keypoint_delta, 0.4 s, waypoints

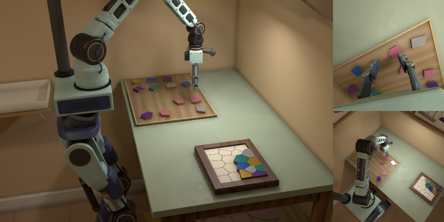R 115 821 1829, 0 100 -1, -1 -1 -100, 63. Base. Camera 907, -1 47 89, 100 3 0

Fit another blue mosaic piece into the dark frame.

R457517645468499498529501508 B500500500
